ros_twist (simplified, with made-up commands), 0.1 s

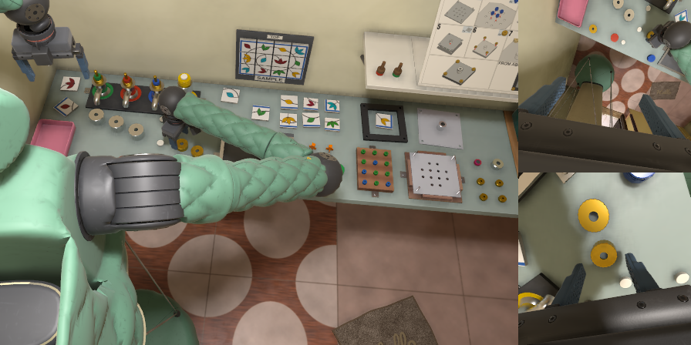R 572 -269 851, 0 0 -100, -85 53 0, 60. L 443 -37 1347, 0 0 -100, 0 -100 0, 110. Camera -303 -366 2200, 47 -10 -88, -11 -99 6

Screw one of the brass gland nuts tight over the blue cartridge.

right_twist: {linear: {x: 0.001, y: -0.005, z: -0.002}, angular: {x: 0.01, y: -0.01, z: 0.04}}
right_gripper: {position: 0.060}
left_twist: {linear: {x: 0.000, y: 0.000, z: 0.000}, angular: {x: 0.00, y: 0.00, z: 0.00}}
left_gripper: {position: 0.110}
